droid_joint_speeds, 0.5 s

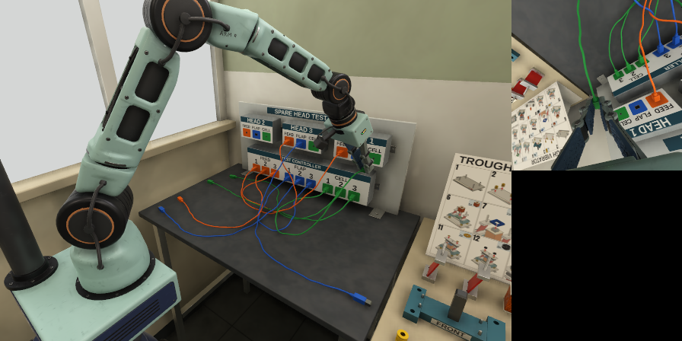R joints 38 26 14 93 -3 27 -5, 629 -287 243, 53 -19 -82, 34 94 0, 13. Torso joints 373. Base. Camera -134 -508 570, 71 57 -41, 62 -79 -3

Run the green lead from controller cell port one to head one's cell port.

[0.19, 0.43, 0.39, -0.58, 0.03, 0.31, -0.62, 1.00, 0.000, 0.000, 0.000, 0.000]
